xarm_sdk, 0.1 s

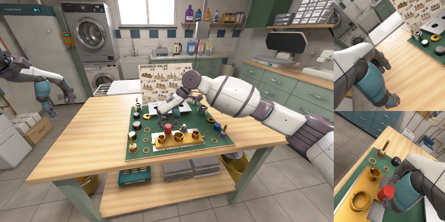R 716 -105 76, -1 -2 -100, 3 100 -2, 15, tips 20 32 153, 24 82 155, 9 53 88. L 722 318 236, 1 -1 -100, -98 18 -1, 75, tips 21 -11 154, 30 -105 155, 6 -106 154. Base. Head -10 33. Camera 238 -16 482, 83 -14 -54, -17 -99 0
right.set_servo_cartesian([716.1, -104.7, 76.4, -178.8, -0.7, 178.1])
right.set_gripper_position(110)
right.move_thumb(20.3, 31.9, 152.9)
right.move_index(23.5, 82.1, 154.7)
right.move_middle(8.8, 53.3, 88.3)
left.set_servo_cartesian([721.5, 317.7, 236.0, -179.6, -0.3, -100.2])
left.set_gripper_position(532)
left.move_thumb(21.4, -10.7, 153.6)
left.move_index(29.8, -105.5, 154.9)
left.move_middle(5.9, -105.7, 154.5)
base.move(0.0, 0.0, 0.0)
head.move(-9.9, 33.0)

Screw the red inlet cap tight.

right.set_servo_cartesian([716.2, -105.2, 77.5, -179.9, -0.3, 156.1])
right.set_gripper_position(3)
right.move_thumb(22.5, 38.0, 151.0)
right.move_index(23.6, 74.9, 152.7)
right.move_middle(8.8, 53.3, 85.2)
left.set_servo_cartesian([721.5, 318.1, 236.0, -179.6, -0.2, -100.2])
left.set_gripper_position(536)
left.move_thumb(21.6, -10.3, 153.6)
left.move_index(29.7, -105.7, 154.9)
left.move_middle(6.0, -106.0, 154.5)
base.move(0.1, -0.2, 0.0)
head.move(-9.9, 33.2)
